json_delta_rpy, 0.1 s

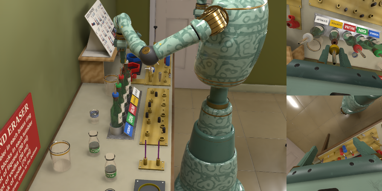R 255 -417 293, -1 0 -100, -1 100 0, 110. L 492 212 265, 0 0 -100, -34 94 0, 29. Base. Camera -300 1708 1011, 36 -79 -50, -91 -41 1

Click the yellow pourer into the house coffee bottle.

{"left": {"position": {"x": 0.2, "y": 0.0, "z": -0.6}, "grip": 0.00}}
